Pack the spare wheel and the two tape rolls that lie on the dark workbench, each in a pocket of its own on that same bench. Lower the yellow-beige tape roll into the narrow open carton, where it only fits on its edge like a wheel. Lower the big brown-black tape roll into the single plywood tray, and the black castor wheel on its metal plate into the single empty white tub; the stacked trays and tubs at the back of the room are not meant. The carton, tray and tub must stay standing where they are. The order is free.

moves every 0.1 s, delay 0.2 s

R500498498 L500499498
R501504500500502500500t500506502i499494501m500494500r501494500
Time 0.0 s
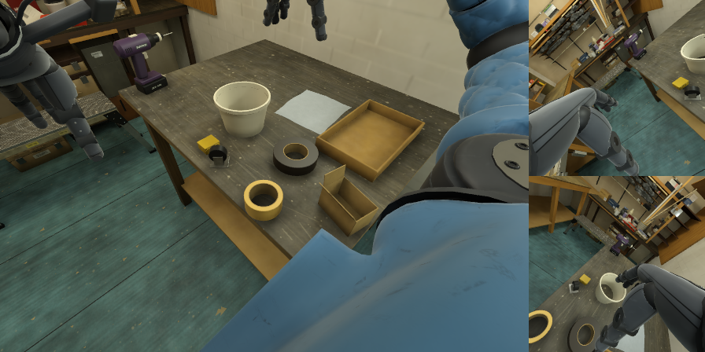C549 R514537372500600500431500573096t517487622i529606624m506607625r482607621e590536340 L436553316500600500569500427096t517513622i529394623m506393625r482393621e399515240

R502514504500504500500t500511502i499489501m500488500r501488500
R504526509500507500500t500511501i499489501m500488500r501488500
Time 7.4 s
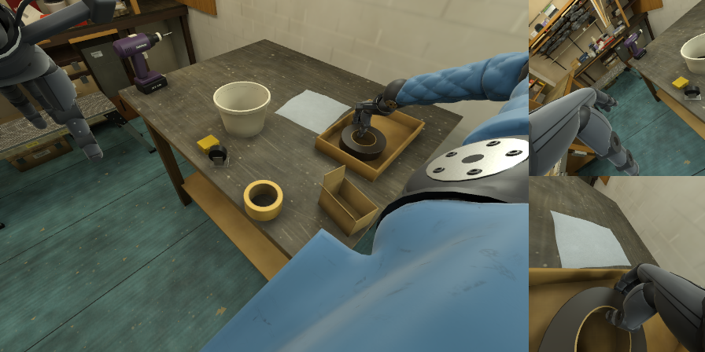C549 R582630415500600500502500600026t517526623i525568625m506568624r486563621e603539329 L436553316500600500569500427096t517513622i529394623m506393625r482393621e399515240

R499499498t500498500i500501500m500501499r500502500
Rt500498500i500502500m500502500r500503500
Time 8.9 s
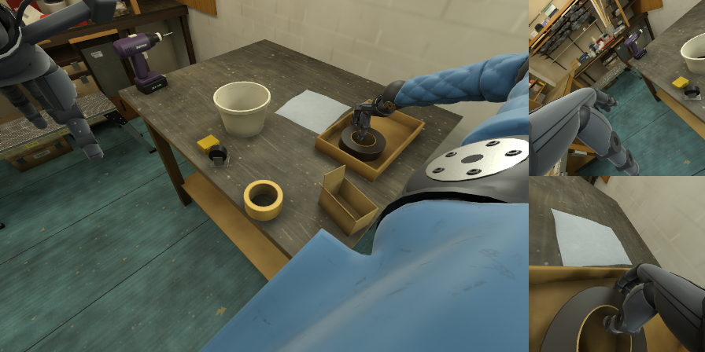C549 R582627415500600500503500600048t517515623i526579624m506579624r485579621e605537327 L436553316500600500569500427096t517513622i529394623m506393625r482393621e399515240

R464471490
R455481487500500500500
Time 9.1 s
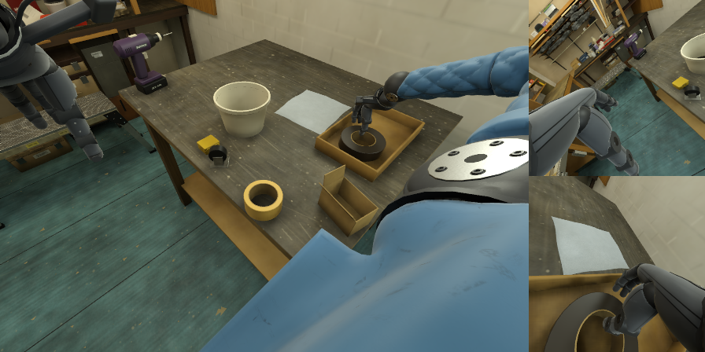C549 R578620414500600500503500600051t517513623i527581624m506580624r484581621e606536325 L436553316500600500569500427096t517513622i529394623m506393625r482393621e399515240

R449487486
R449491485
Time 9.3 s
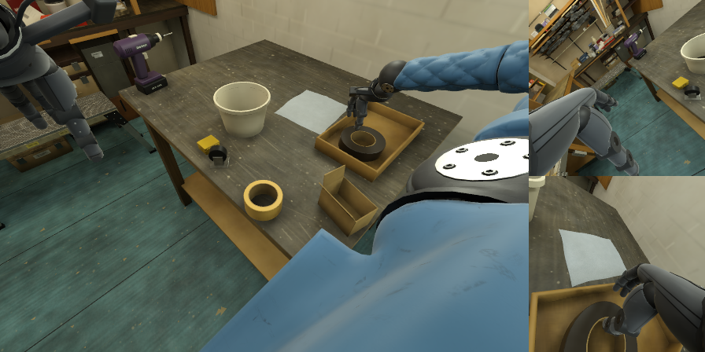C549 R570615412500600500503500600051t517513623i527581625m506581624r484581621e606536326 L435553316500600500569500427096t517513622i529394623m506393625r482393621e399515240

R449493485
R448493486
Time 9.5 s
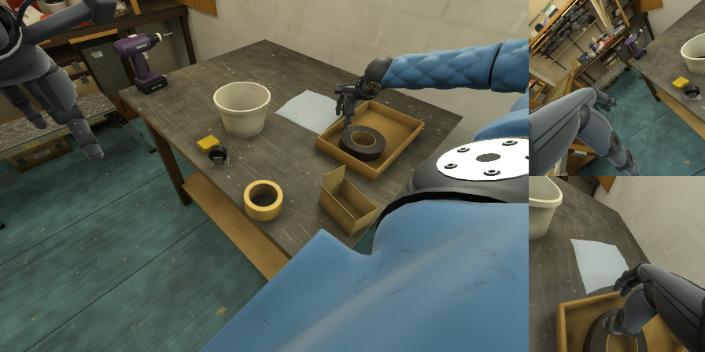C549 R558613409500600500503500600051t517513623i527581625m506581624r484581621e605537328 L436553316500600500569500427096t517513622i529394623m506393625r482393621e399515240

R448493486
R449493485
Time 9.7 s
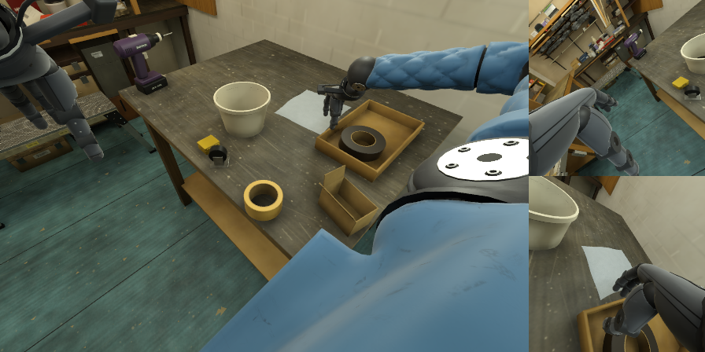C549 R547612406500600500503500600051t517513623i527581625m506581624r484581621e601540331 L436553316500600500569500427096t517513622i529394623m506393625r482393621e399515240

R449493485
R449492485
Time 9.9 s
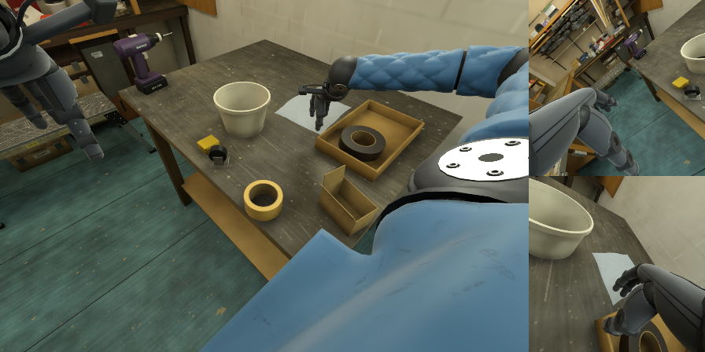C549 R536610403500600500503500600051t517513623i527581625m506581624r484581621e597544335 L436553316500600500569500427096t517513622i529394623m506393625r482393621e399515240

R449492485500499500500
R448493486
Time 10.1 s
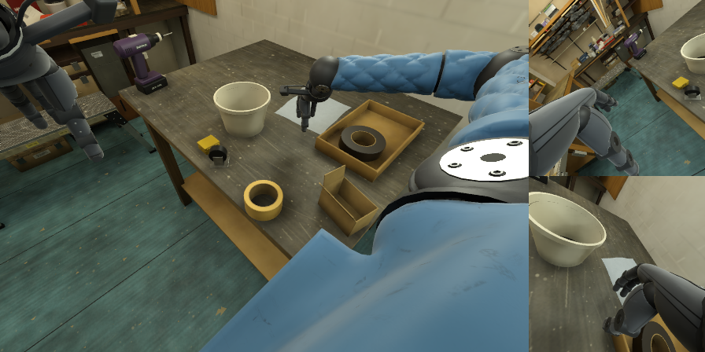C549 R524609400500600500503500600051t517513623i527581625m506581624r484581621e591548339 L436553316500600500569500427096t517513622i529394623m506393625r482393621e399515240

R448493486e460515519
R449493485
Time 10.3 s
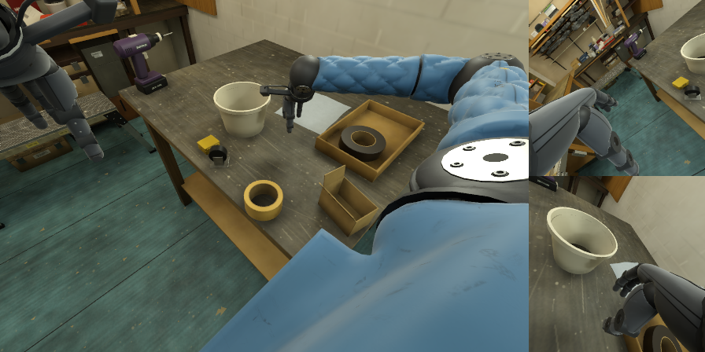C549 R513608397500600500502500600051t517513623i527581625m506581624r484581621e584552343 L436553316500600500569500427096t517513622i529394623m506393625r482393621e399515240

R449492485
R449493485
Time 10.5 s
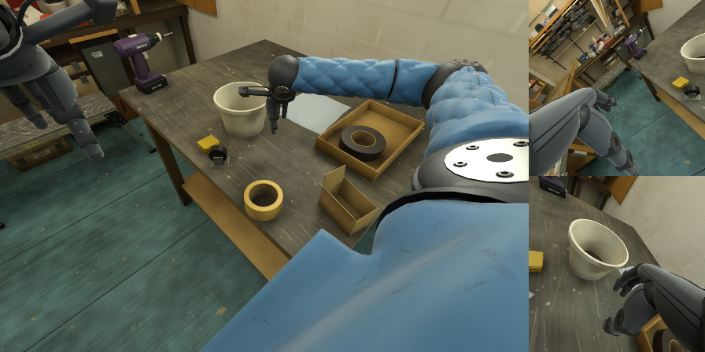C549 R502606395500600500502500600051t517513623i527581625m506581624r484581621e575555347 L436553316500600500569500427096t517513622i529394623m506393625r482393621e399515240

R449493485
R450494486e452506507
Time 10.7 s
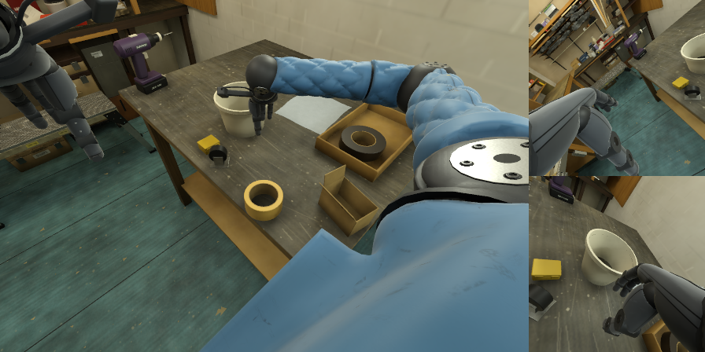C549 R490605392500600500502500600051t517513623i527581625m506581624r484581621e565558350 L436553316500600500569500427096t517513622i529394623m506393625r482393621e399515240

R453498487
R459502488
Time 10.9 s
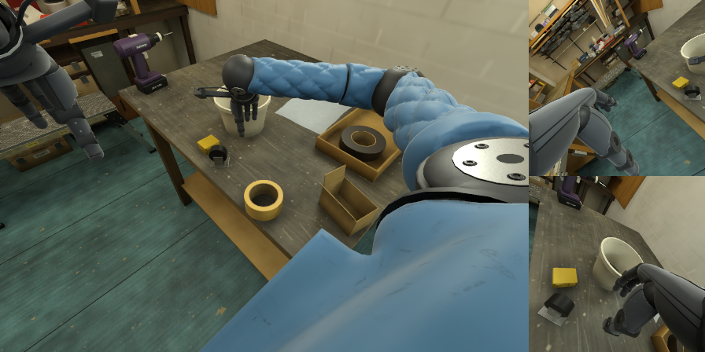C549 R479604389500600500502500600051t517513623i527581625m506581624r484581621e554559351 L436553316500600500569500427096t517513622i529394623m506393625r482393621e399515240

R473508491
R486511495
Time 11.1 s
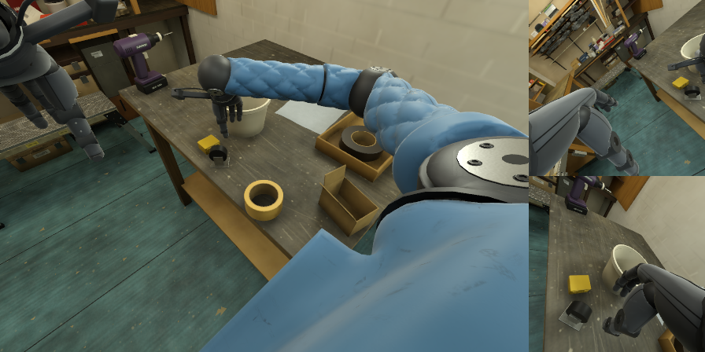C549 R469604386500600500502500600051t517513623i527581625m506581624r484581621e545561351 L436553316500600500569500427096t517513622i529394623m506393625r482393621e400514240

R495508497
R499502498
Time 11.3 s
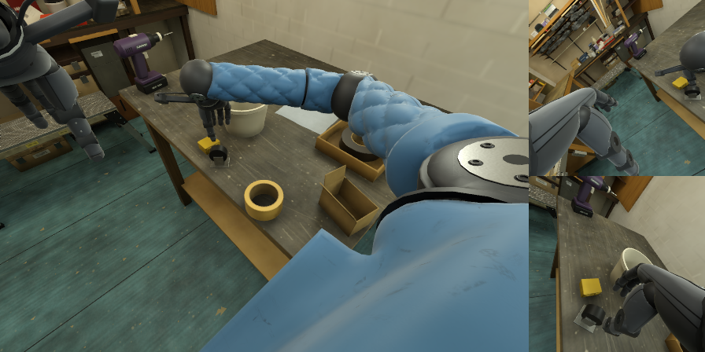C549 R464607385500600500502500600051t517513623i527581625m506581624r484581621e542562351 L436553316500600500569500427096t517513622i529394623m506393625r482393621e400514240

hold
hold
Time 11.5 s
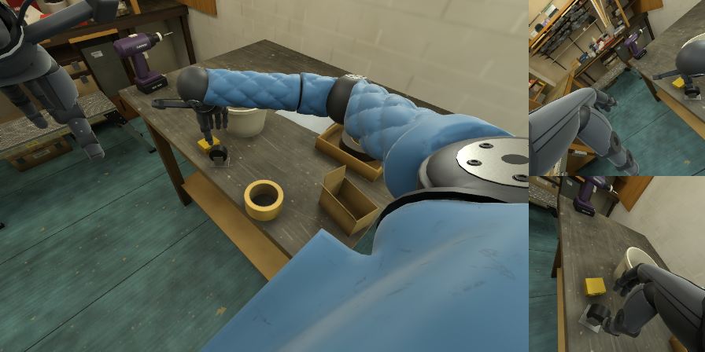C549 R463608385500600500502500600051t517513623i527581625m506581624r484581621e542563351 L436553316500600500569500427096t517513622i529394623m506393625r482393621e400514240

R501508499500499501500
R501518499
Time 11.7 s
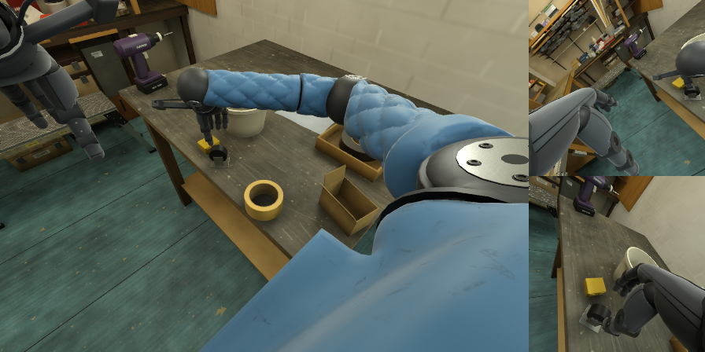C549 R463608385500600500502500600051t517513623i527581625m506581624r484581621e542563351 L436553316500600500569500427096t517513622i529394623m506393625r482393621e400514240

R501525499500499500500
R499527498t500504500i500497500m500498500r500498500
